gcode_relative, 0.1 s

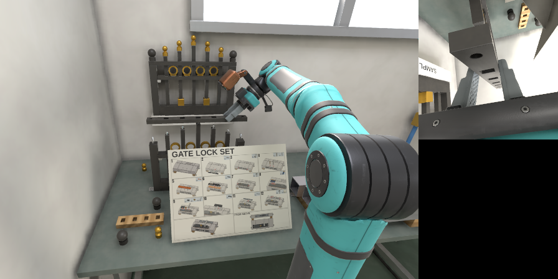R 583 -120 330, 24 67 -70, -94 34 0, 30. Base. Camera -70 323 615, 78 -44 -44, -47 -88 3

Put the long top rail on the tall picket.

G91 G1 X0.0 Y0.7 Z-6.5 A0.1 B-0.3 C0.1 S0.0
